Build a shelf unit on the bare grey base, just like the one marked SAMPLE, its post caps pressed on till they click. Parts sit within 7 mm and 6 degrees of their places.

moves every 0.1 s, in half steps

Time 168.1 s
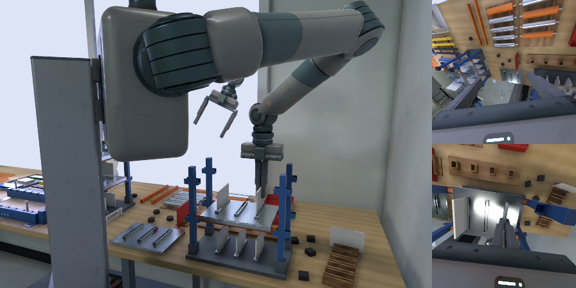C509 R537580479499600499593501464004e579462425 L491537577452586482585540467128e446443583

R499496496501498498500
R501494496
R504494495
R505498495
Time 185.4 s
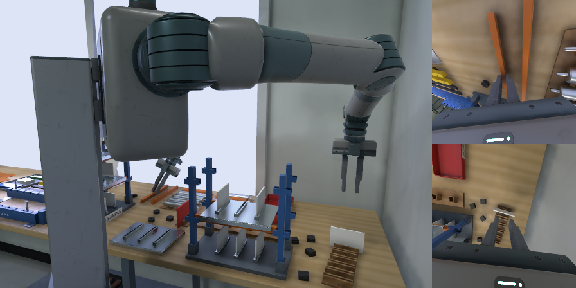C509 R615579489500600501593501464029e586481414 L417627630452586481585541467012e423512585

L513402477
R497496495500500500500 L527370456
R498496493 L550360425
L568366399
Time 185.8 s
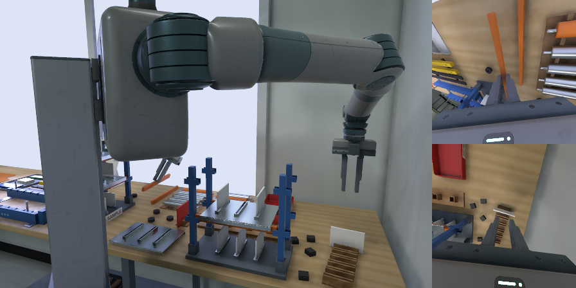C509 R615579489500600501593501464029e586481414 L422608623452586482585540467012e412496586

L584380378
L595392369
L599400362
L600406358
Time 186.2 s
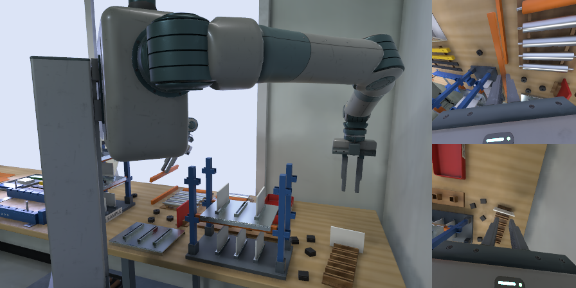C509 R615579489499600500593501464029e586481414 L438591602452586483585540467012e404487584

L601408356
L601408354
L603404356
L600400360
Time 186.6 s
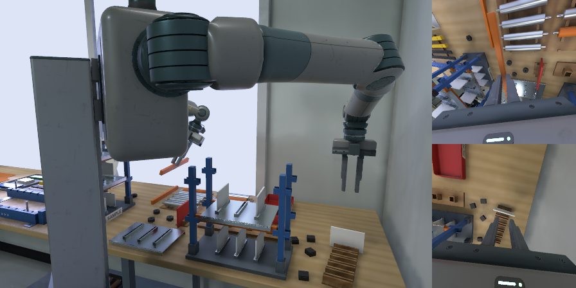C509 R615579489500600500593501464029e586481414 L455576579453586482586540467012e406486585

L599396362
L597394363498502499500e588524520
L595392362497516497500e608520522
L594392364494534492500
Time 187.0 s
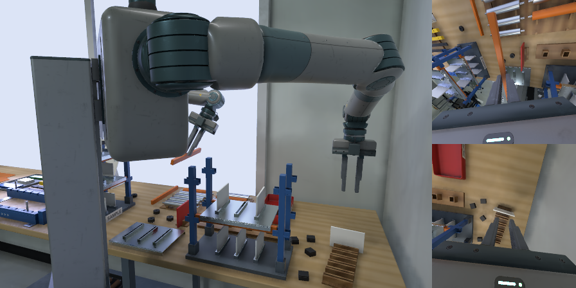C509 R615579489500600500593501464029e586481414 L471559557453587484585539463012e418490588

L594396364491554489500
L597402363487572486500
L596414357483584485500
L598428351482594484500e732506474
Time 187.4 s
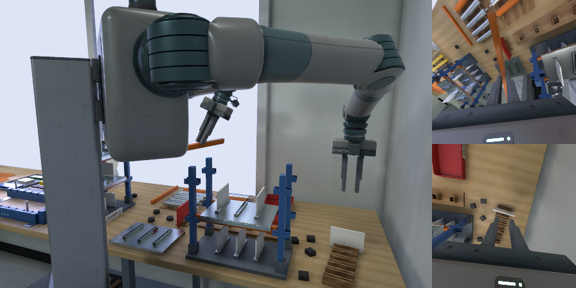C509 R615579489500600500593501464029e586481414 L485545538456590495570531435012e445493590

L599450341477598487500e739474455
Re497502512 L598470334474602489500e737432433
Re497502510 L596494329473602492500e728404412
L595516333474598495500e710418395
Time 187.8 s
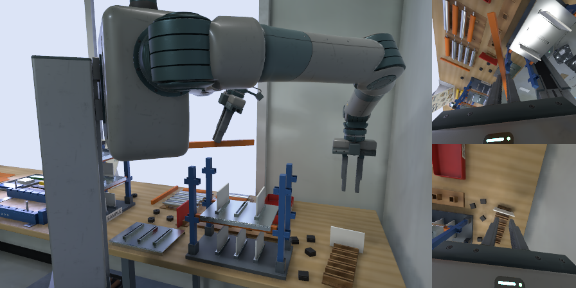C509 R615579489500600500593501464029e586480414 L503540509463593508518515403012e484485580

Re496504507 L593540347475590499500e685470388
Re496504505 L591560370477580500500e649520390
L580568416481564501500e597528421
L566572465485550502500e552524456
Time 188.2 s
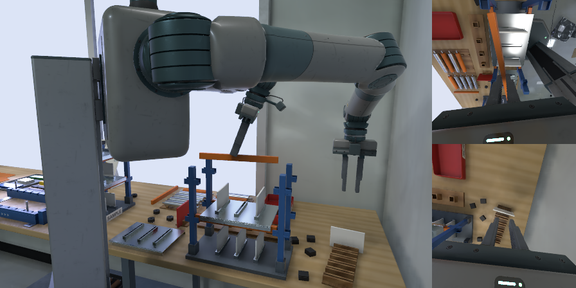C509 R615579489499600501593501464029e586480415 L517549490467594512475503403012e511483563

L548562507489532501500e508518492
L532548528
L520526526
hold
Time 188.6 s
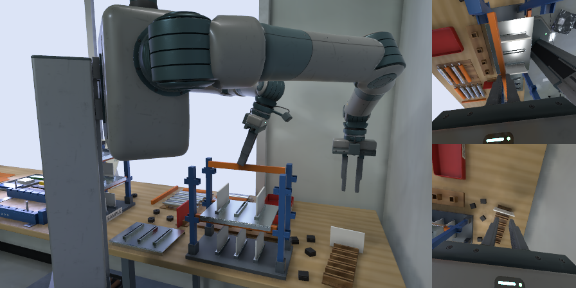C509 R615579489500600501593501464029e586479415 L522557494467594512465499406012e511485563

hold
L501498498
L499498498
hold
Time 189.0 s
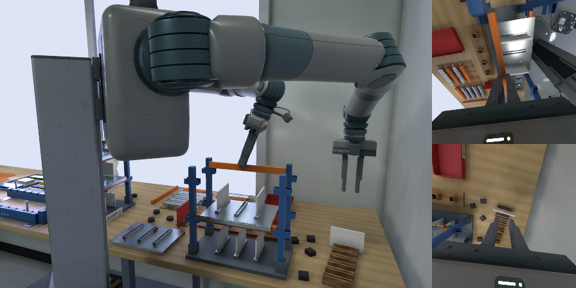C509 R615579489500600501593501464029e586480415 L523557494468594512465500406012e511486563

hold
hold
L497498497
L497498497
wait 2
L498498499
L501498504500502500500
L502498509
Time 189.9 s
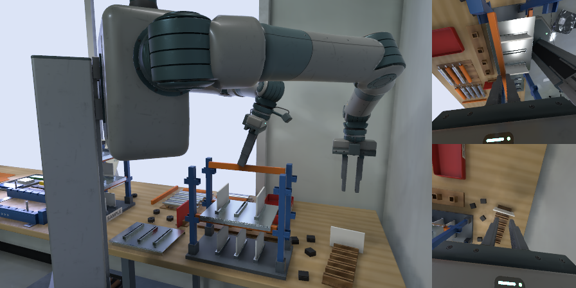C509 R615579489500600501593501464029e586480415 L523557494468594512465500406012e511486563

L503500511
L503500511502502499500
L503500511
L503500511
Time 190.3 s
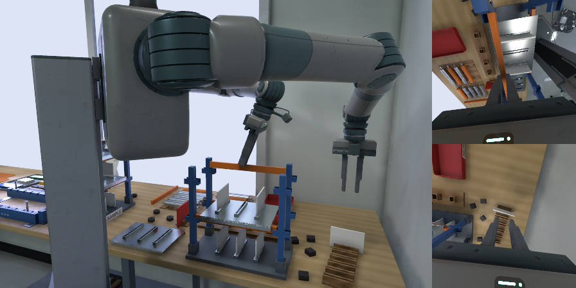C509 R615579489500600501593501464029e586480415 L523557496468594513464500407012e510486564

L503500511
L503502511
L501502511
L502502509
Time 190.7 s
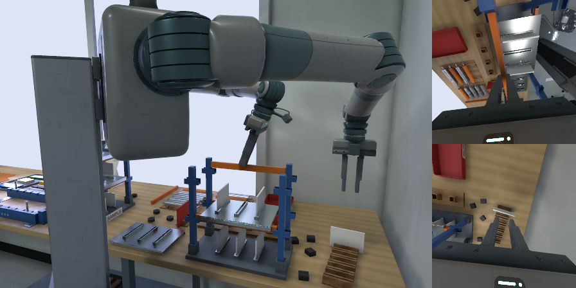C509 R615579489500600501593501464029e586480415 L524558499468594513463501407012e508486565

L501504504
L501508502
L500510500
L500512500
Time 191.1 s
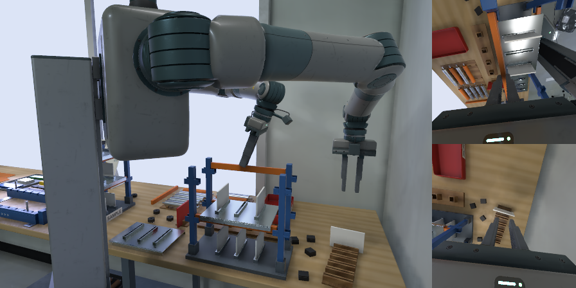C509 R615579489500600501593501464029e586480415 L525559500468594513463501407012e508487566

L499512498
L499512498
L499512498
L499512498
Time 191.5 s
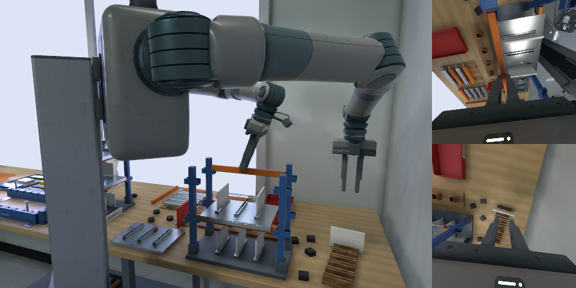C509 R615579489500600501593501464029e586480415 L525562500468594513463501407012e508488566

L499512498
L499510498
L499498498
hold
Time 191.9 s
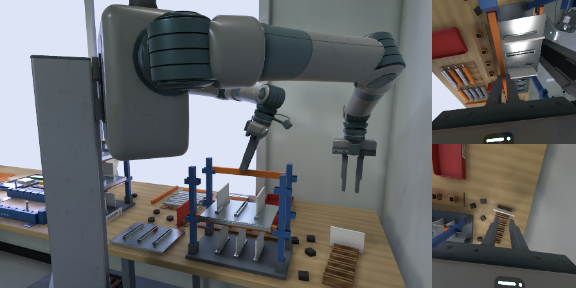C509 R615579489500600501593501464029e586480415 L525563500468594513463501407012e508489566

hold
hold
hold
hold
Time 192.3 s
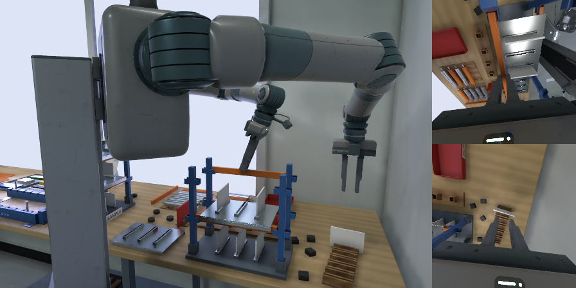C509 R615579489500600501593501464029e586480415 L525563500468594513463501407012e507489566

L497498497500500500519
hold
hold
hold
hold
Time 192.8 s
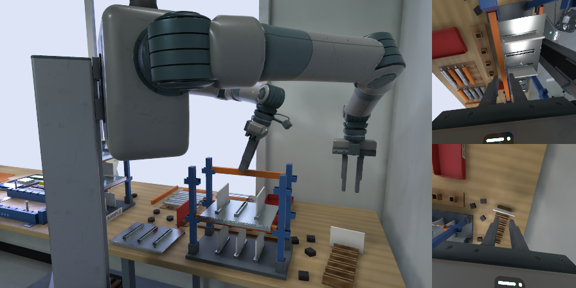C509 R615579489500600501593501464029e586480415 L524563500468594513463500407031e507489566

L499478498
L499452498
L492424508498486499500
L479408523496464499500
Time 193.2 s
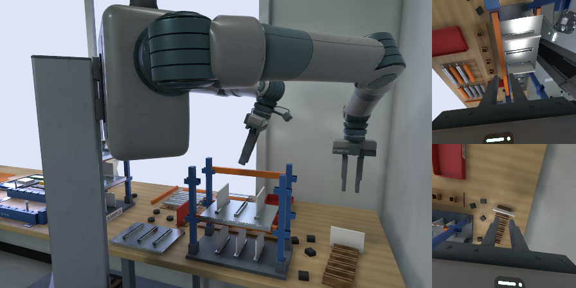C509 R615579489499600501593501464029e586480415 L524555501468594511467500406031e507486566

L458418555495438496500
Re498510506 L436438586491416495500e331468600
L422466609491402493500e283484607
L418488616490394493500e258500592
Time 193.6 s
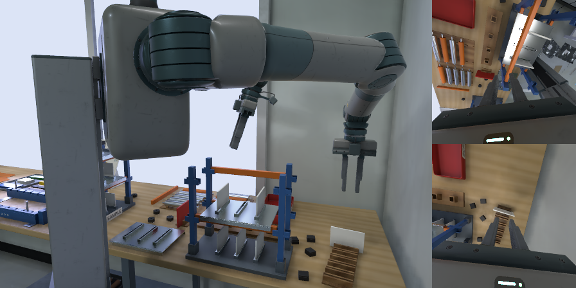C509 R615579489500600501593501464029e586480415 L515545515470595492513496401031e483479581

L423504613492392492500e253510568
L430514609494392490500e256510542
L437522605499392489500
L440528602499390489500
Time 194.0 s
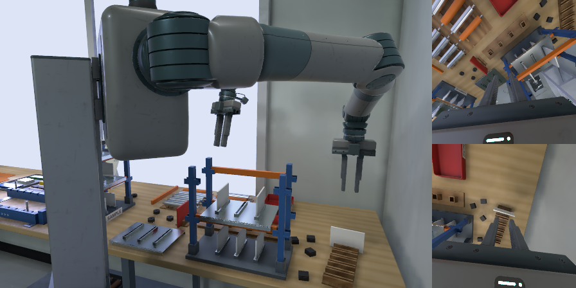C509 R615579489500600500593501464029e586480414 L505547531485596476562490422031e442481590

L441532600501390488500
L442536602503390488500
L447538601505392489500
L447542599507392490500
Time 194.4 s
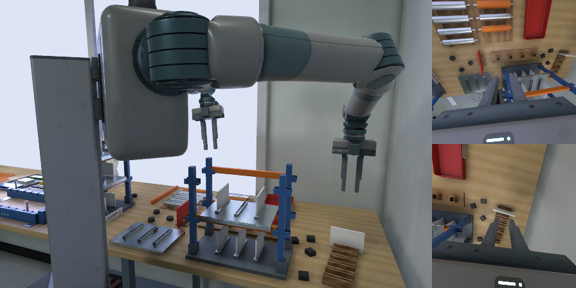C509 R615579489500600501593501464029e586480414 L495554548508596473595485474031e408482586

L450546598509392490500
L450548598510390493500e387492450
L448550598512390493500e409494454
L446554597512390495500e430496462
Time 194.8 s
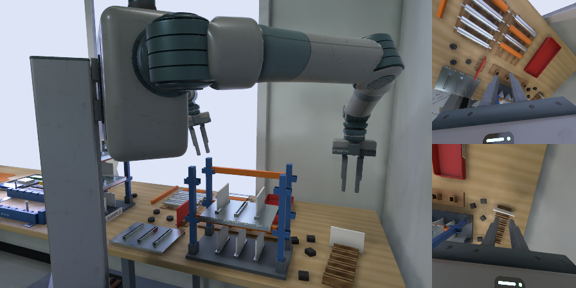C509 R615579489500600501593501464029e586481414 L486563567525596492589480541031e387481577

L444558595514390496500e450496471
L442560594513390497500e469500483
L441560593515390500500e489502495
L438562595514390502500e507506506
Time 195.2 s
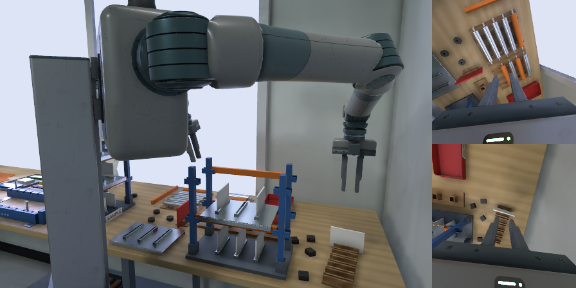C509 R615579489500600501593501464029e586480415 L478572581525596512555476580031e380480573

Re500506506 L436564596513390504500e525512515
L431564597513390506500
L429564598512390508500
L424566599512390510500
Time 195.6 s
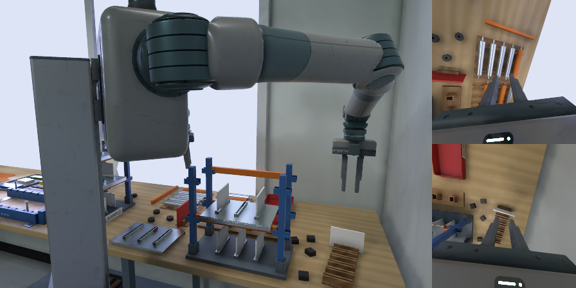C509 R615579489500600501593501464029e586480415 L466585600506595530492470595031e384482575

L421570598509390511500
L418574600509390513500
L416580599507390512500
L412586598504390514500
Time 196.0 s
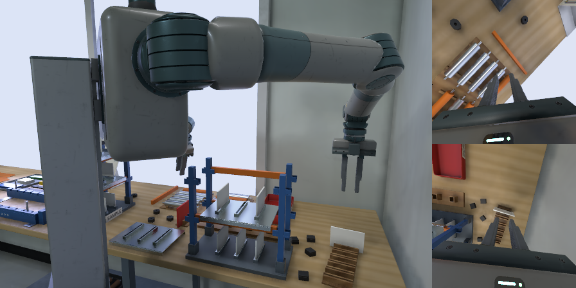C509 R615579489500600501593501464029e586480414 L452598617480593529440464572031e396485581

L415590588503400513500e607526540
L424592572501412511500e611530533
L440578552502436507500e593532524
L456564531503462505500
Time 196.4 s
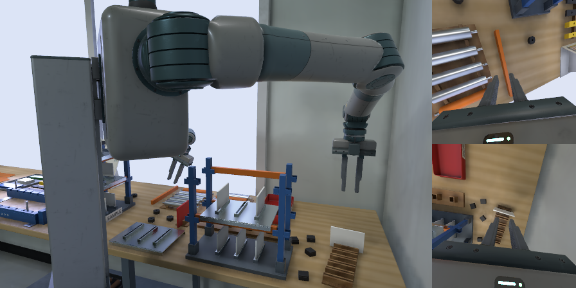C509 R615579490500600500593501464029e586480414 L440613629463592516416460537031e412489587

L473542513
L487522503
L494506498501498498500
L499500498
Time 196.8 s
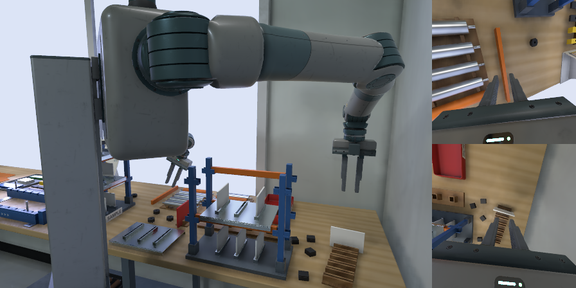C509 R615579489500600501593501464029e586480414 L438617630462591514415460533031e416492587

hold
hold
L494514500
L488530505
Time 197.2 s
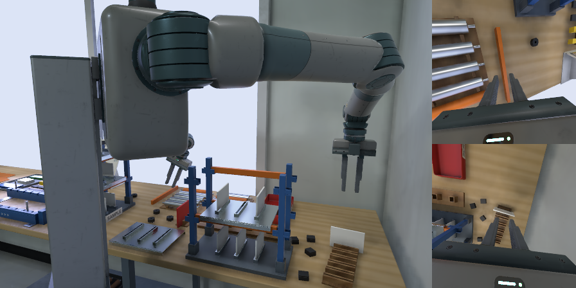C509 R615579489500600501593501464029e586480414 L438618630462592514415460533031e417492587

L481546507
L479552509
L478548506502502501500
L482540505
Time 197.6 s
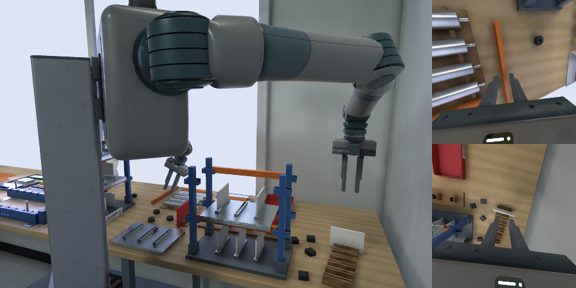C509 R615579489500600500593501464029e586480414 L435627632462591514415459533031e421496588

L487524503
L494510498500500500500
hold
L499498498500500500469
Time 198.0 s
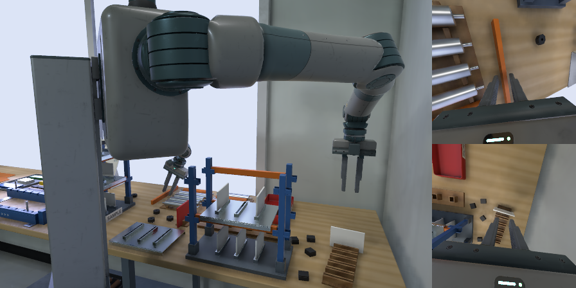C509 R615579489500600501593501464029e586480414 L433630632462591515415459533031e423498588

hold
L499498498
hold
hold
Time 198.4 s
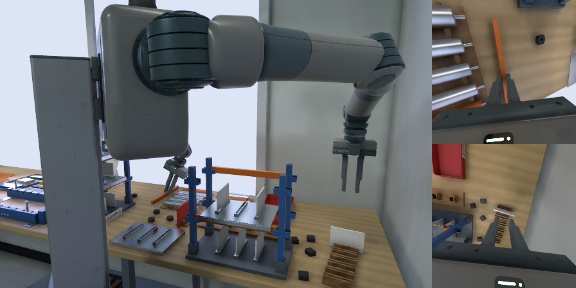C509 R615579489500600501593501464029e586480414 L434629632462591515415459533013e423498588

hold
R492474483500496500500 L497474497
R489446466500490500500 L500444494
R482402439500476500500 L516398480
R476370416500460500500 L537366456
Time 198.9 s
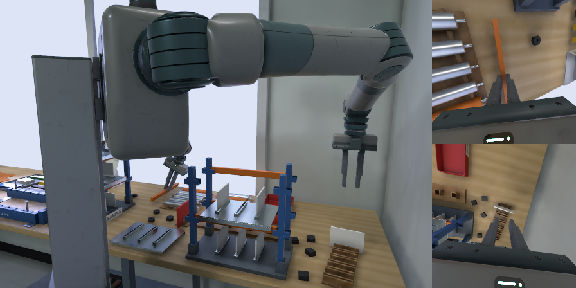C509 R614573486500600500595500469029e588474409 L434623632462591515415459534012e417494587

R472348399502446501500 L566356429
R470338394501436502500e508392384 L588364408
R470334392499432502500 L605380392
R470336398498432501500 L615396385
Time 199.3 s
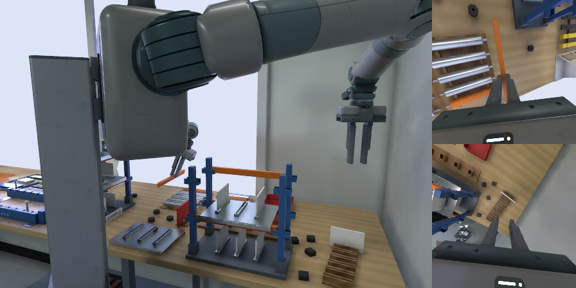C509 R609547469500600501600500502029e590456388 L447600619463592515415460533012e408487586

R471348405498442501500 L621408378499504502500
R474366414499454502500 L625416373498510499500
R478394430499470502500 L628422368497528497500
R484422448 L629428366493546494500e578494518
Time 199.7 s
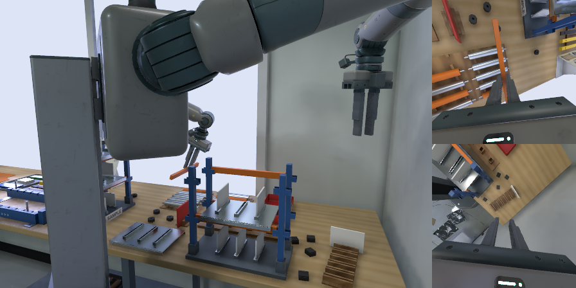C509 R605525455500600501596500529029e587444372 L467586599464592517417460538012e415487588

R490454468498492501500 L631432366492564492500e587492516
L631436366490574491500e598488515
L630436364488582490500
L631436360486590490500
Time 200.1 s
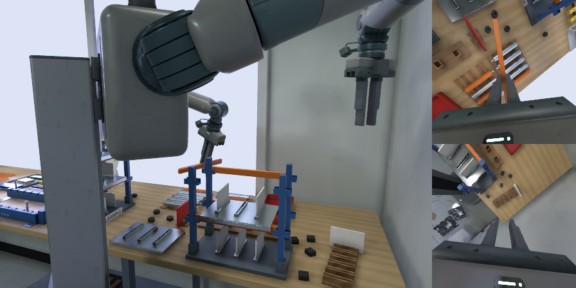C509 R604519452499600500594501533029e586441369 L489576577477594525436466569012e429485590

L626432355484596491500
L621428351481600493500e621474499
L614426347481602495500e622468493
L606422343480604497500e629462484
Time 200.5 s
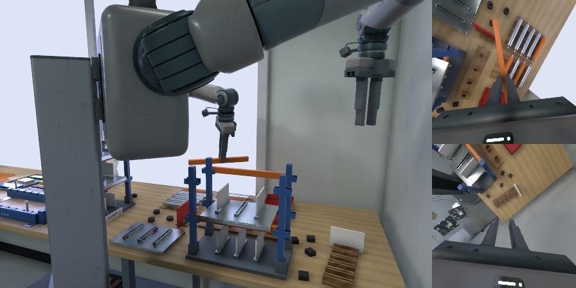C509 R604519452499600500594501533029e586441369 L510565554495597524482476595012e448482590

Re499498504 L594422335479604500500e633458477
L581420330481604503500e640456467
L565422321481602507500e647456458
L550428315483600508500e653454443
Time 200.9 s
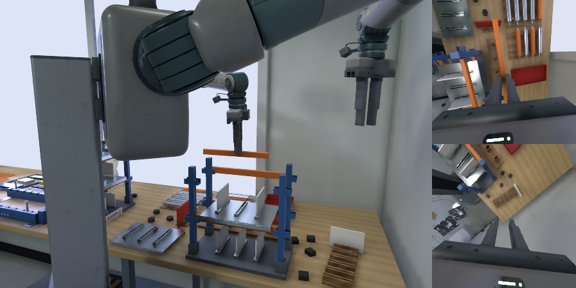C509 R604519452499600500594501533029e586440369 L524552527505599513539486591012e470474586

L535438308483596510500e657460430
L524446303485590510500e661462416
L514458300489582511500e668468398
L509468299490572512500e669474377
